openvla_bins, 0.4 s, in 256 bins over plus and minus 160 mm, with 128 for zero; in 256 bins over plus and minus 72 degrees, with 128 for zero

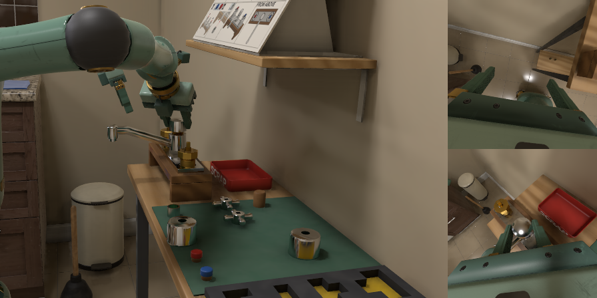R -108 -64 1178, 14 56 82, 97 10 -24, 40. L -289 -131 1491, 29 90 34, 29 25 -92, 110. Base. Camera 385, 4 -97 -25

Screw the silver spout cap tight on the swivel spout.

127 129 129 125 179 141 70 128 128 128 128 128 128 255 128 128 128
